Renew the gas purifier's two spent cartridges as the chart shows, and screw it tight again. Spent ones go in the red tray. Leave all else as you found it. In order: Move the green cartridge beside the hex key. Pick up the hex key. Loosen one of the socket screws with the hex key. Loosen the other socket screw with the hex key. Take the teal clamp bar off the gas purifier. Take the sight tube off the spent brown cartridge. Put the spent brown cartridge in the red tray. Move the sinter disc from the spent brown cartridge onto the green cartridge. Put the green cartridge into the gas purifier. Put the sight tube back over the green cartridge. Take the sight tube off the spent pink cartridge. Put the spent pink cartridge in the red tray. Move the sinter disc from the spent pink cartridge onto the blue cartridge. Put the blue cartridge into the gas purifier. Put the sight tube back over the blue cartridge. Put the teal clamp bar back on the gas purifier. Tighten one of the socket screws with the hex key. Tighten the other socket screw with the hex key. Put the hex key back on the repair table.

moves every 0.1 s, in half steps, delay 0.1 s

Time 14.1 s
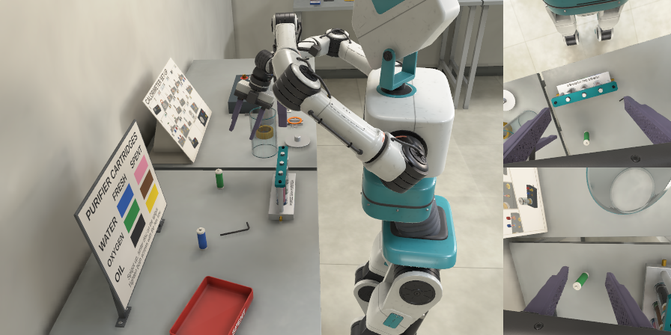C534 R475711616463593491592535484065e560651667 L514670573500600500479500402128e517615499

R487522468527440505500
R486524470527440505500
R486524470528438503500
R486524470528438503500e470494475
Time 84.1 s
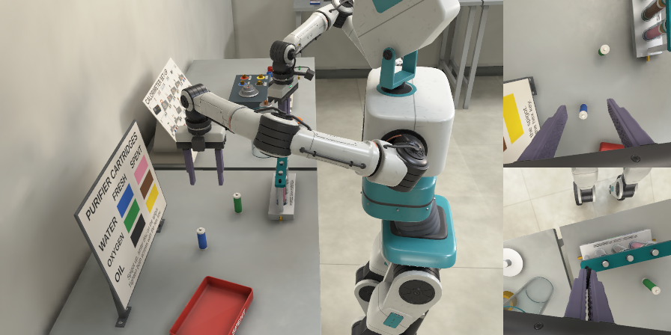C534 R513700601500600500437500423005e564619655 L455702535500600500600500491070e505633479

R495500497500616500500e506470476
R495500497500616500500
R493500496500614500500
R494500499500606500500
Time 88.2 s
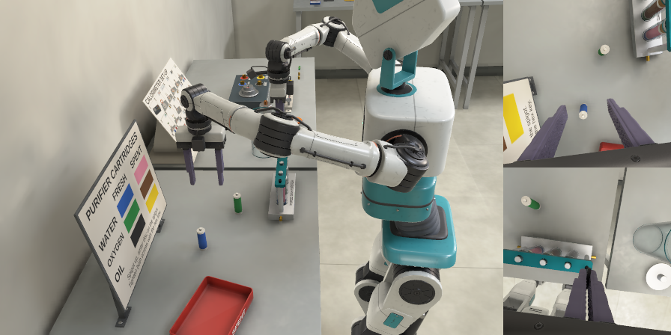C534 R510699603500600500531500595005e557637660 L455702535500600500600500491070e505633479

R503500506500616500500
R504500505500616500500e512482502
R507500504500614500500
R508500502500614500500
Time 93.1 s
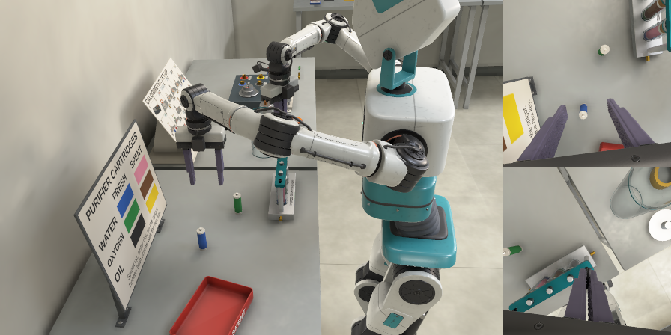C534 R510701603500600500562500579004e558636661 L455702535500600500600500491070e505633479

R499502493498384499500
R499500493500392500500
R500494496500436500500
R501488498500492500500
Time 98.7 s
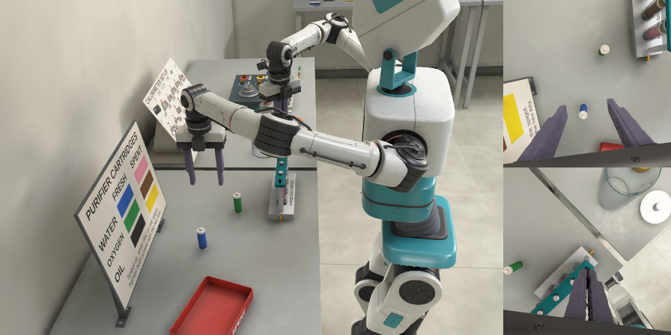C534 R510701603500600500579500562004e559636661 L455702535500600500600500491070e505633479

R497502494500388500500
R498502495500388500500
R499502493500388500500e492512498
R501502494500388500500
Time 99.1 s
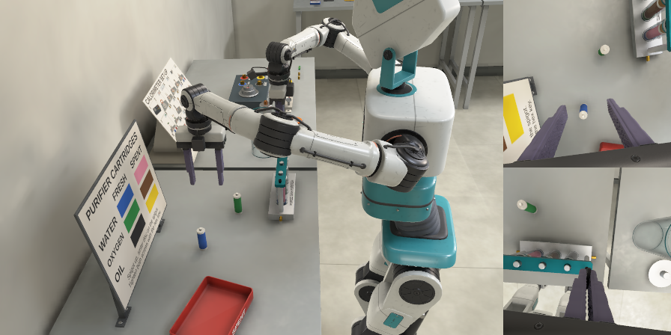C534 R510701602500600500505500600004e556640661 L455702535500600500600500491070e505633479

R501502494500396500500
R502502496500434500500
hold
hold
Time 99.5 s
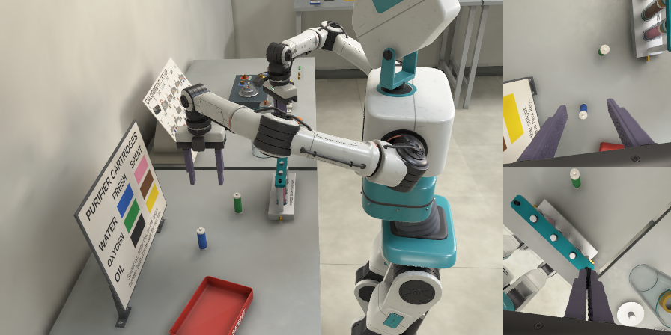C534 R510701601500600500447500585004e555642661 L455702535500600500600500491070e505633479

hold
R500496500501496498500
R500488500501494498500
R500480500500496500500
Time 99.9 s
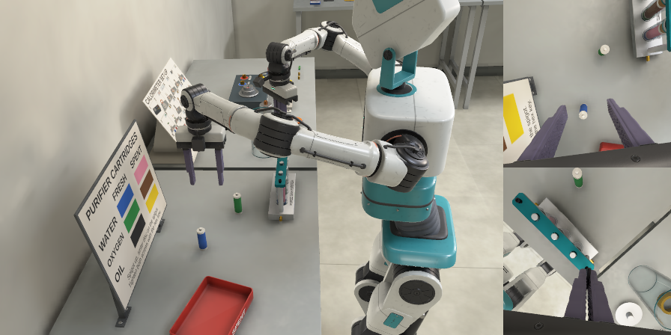C534 R510700601500600500445500584004e555642661 L455702535500600500600500491070e505633479

R500472500 L504500502
R496464503500508500500 L523502517
R489460508500518500500e504476493 L543506534
R470462527500532500500e504476493 L564508550
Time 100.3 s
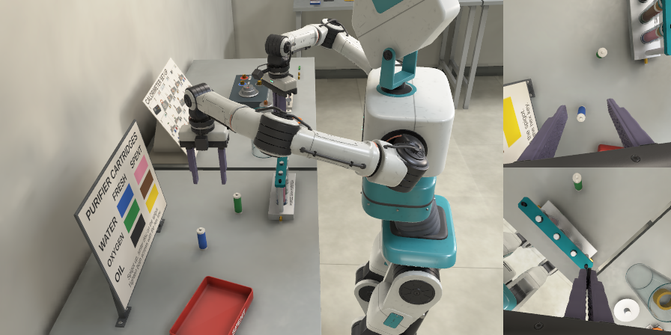C534 R509693601500600500448500585004e555640660 L458703538500600500600500491070e505633479

R449466545500544500500 L579508560
R433478557500550500500 L583510565
R428492564502554501500 L585512566e508480532
R424502566502556501500 L585510566
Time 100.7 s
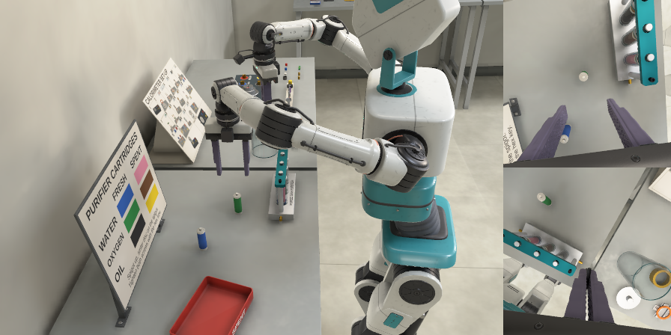C534 R498687612501600499479501598004e555637658 L475705551500600500600500491070e507630482

R424508566501554503500 L586510564
R429512562501552503500 L583510565
R436514557504548502500 L583510565
R454510539504534502500 L581510561
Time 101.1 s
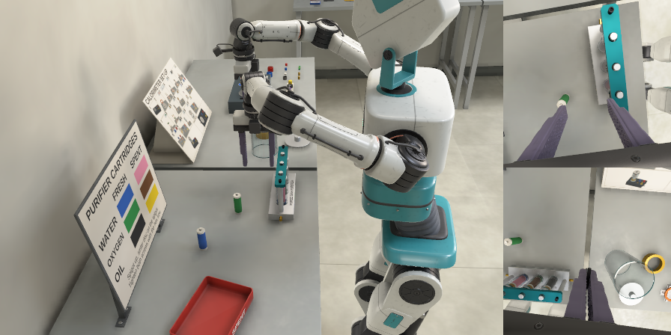C534 R480689627501600499524500597004e548638653 L496708567500600500600500491070e509626494

R472506523501520503500 L575510555
R485504512501510503500 L556506543500498500500
R493502505502504501500 L537504529
L516502513
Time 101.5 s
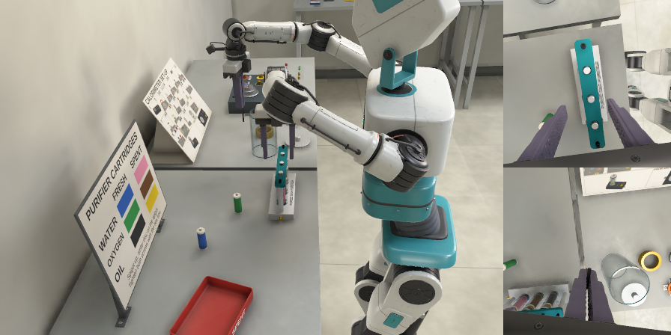C534 R476690630500600500533500594004e547639651 L508709576499600499600501492070e511625503

R498500499 L504500502
hold
hold
L500512500501500498492
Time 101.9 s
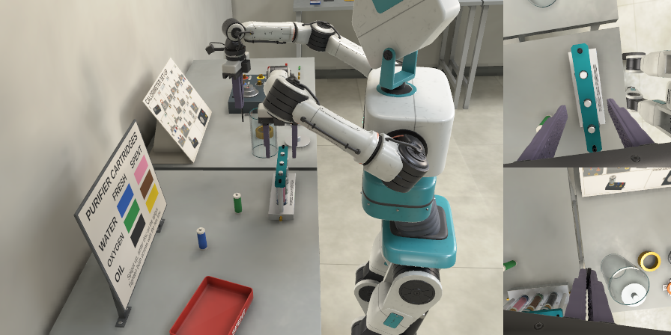C534 R476690630500600500533500594004e546639651 L509709577500600500600500492070e512625504

L500522500500500500479
L500534500e499506506
L502538501500500500474
L502532501
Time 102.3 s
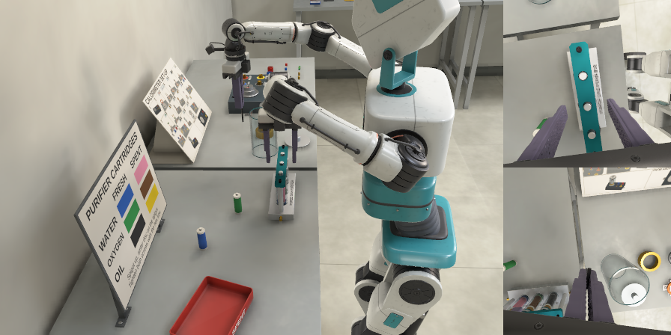C534 R476690630500600500533500594004e546639651 L510716577500600500600500492054e511627505

L500522500
hold
hold
hold
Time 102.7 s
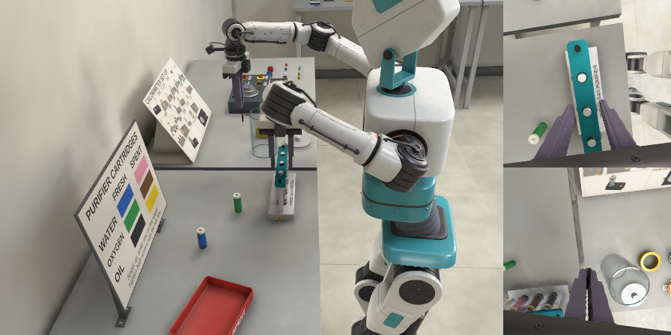C534 R476690630500600500533500594004e546639651 L510719577500600500600500492044e510628506

L500500500500500500460
L500500500500500500460
L500500500500500500460
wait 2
L500500500500500500468
hold
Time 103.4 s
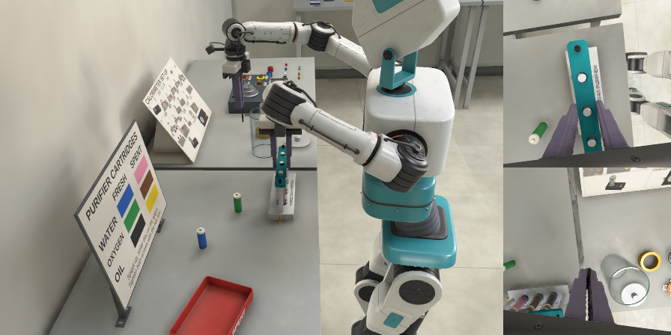C534 R476690630500600500533500594004e546639651 L510719577500600500600500492032e510628506

hold
L500498500
L500494500
L500488500
L500484500
L500486500
L500490500
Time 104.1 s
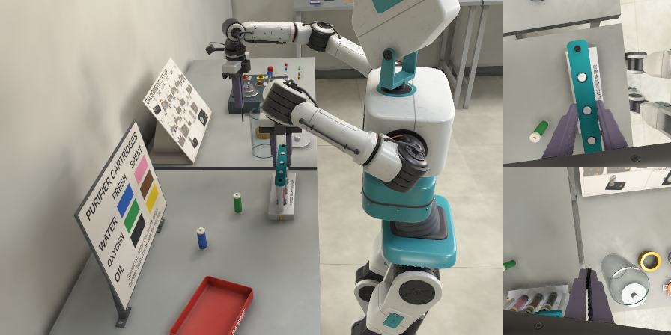C534 R476690630500600500533500594004e546639651 L510716577500600500600500492032e511627505

hold
hold
hold
L500472500
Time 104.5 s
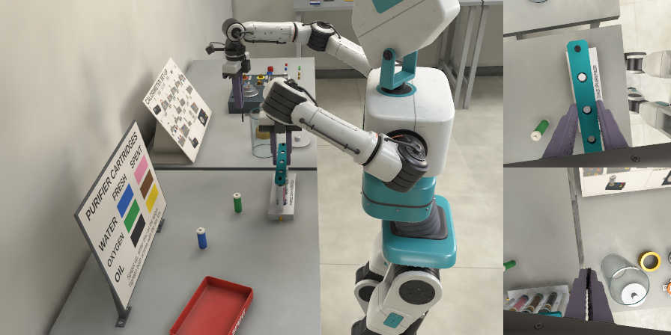C534 R476690630500600500533500594004e546639651 L510716577500600500600500492032e511627505

L497446496
L490438485
L480450469
L464478445
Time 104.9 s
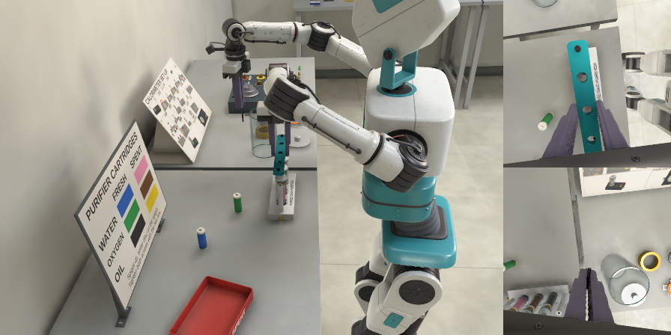C534 R476690630500600500533500594004e546639651 L508705575500600500600500492032e512624502

L453510427
L447536420e485514431
L448554423e484522437
L453566430e484530444
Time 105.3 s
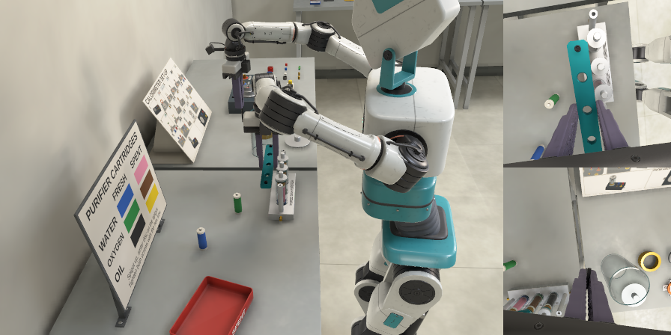C534 R476690630500600500533500594004e546639651 L496711557500600500600500492032e508626485

L458576435e484536453
L463584442e484540462
L467588451e485544469
L473594461e485546485
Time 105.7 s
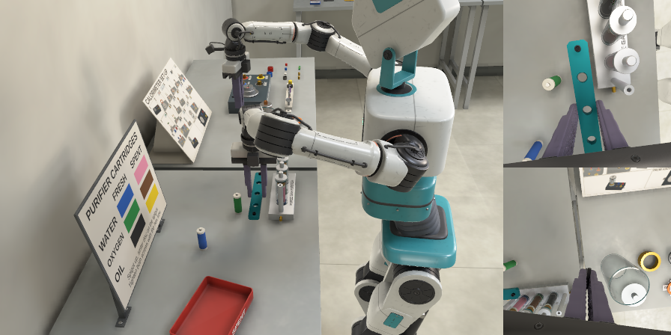C534 R476690630500600500533500594004e546638651 L489727546500600500600500492032e506632478

L481596472e486546497
L490582485e487540502
L497560494e491532504
L499536497e494520506
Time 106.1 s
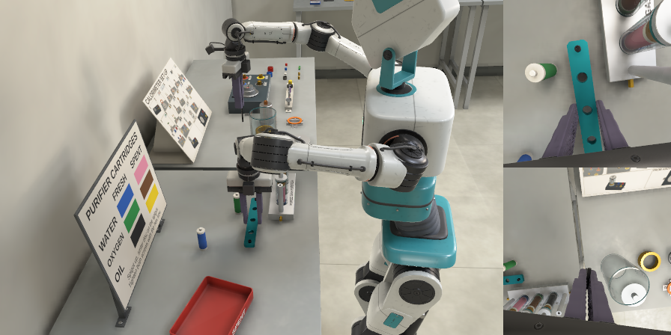C534 R476690630500600500533500594004e546639651 L485746540500600500600500492032e502643476

L498522499500500500514e497510505
L499508502
L502502501
hold
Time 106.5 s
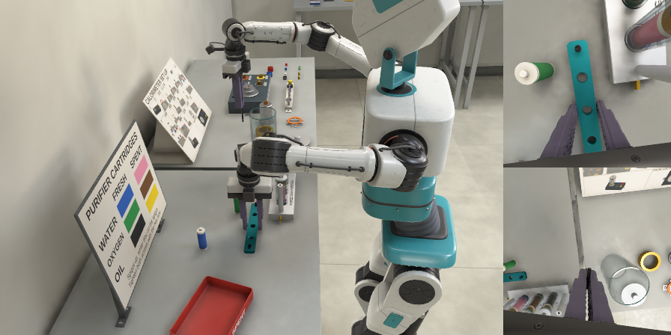C534 R476690630500600500533500594004e546639651 L485750540500600500600500492046e502645477

hold
hold
L500474500
L502446501503500499500
L504420509510500498500
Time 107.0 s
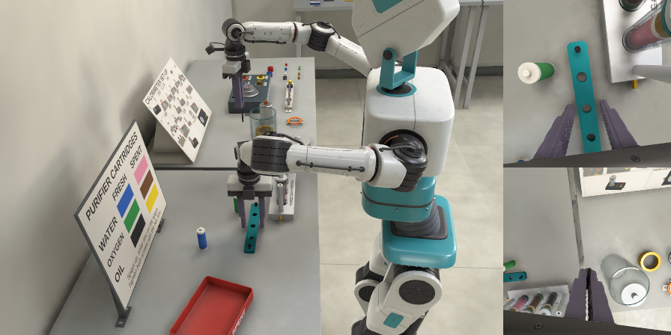C534 R476690630500600500533500594004e546639651 L485746540500600500600500492046e502644477

L511406517516500499508
L518402530519500499500
L526406541518500496517e518464478
L534414552518502496500
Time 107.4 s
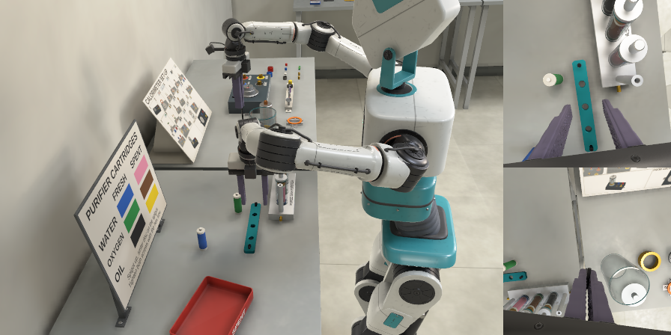C534 R476690630500600500533500594004e546639651 L488726545501599513600500492062e506637468

L541420560519500499508
L546430567519500499500
L549440574520500497500
L554458578520500497500
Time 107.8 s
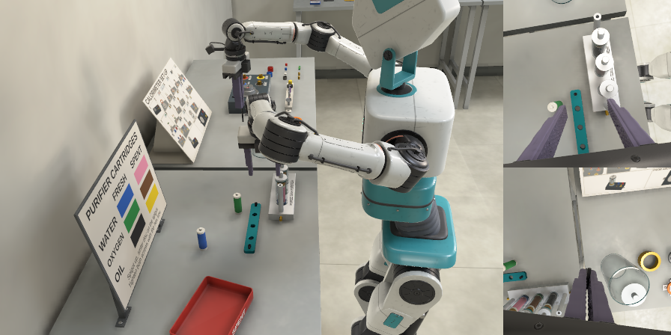C534 R476690630500600500533500594004e546639651 L499708561502596528600500492071e509629469

L554474581519500499500e500486534
L546504567517500498500e497494532
L533528549513500498500
L518538525510500498500
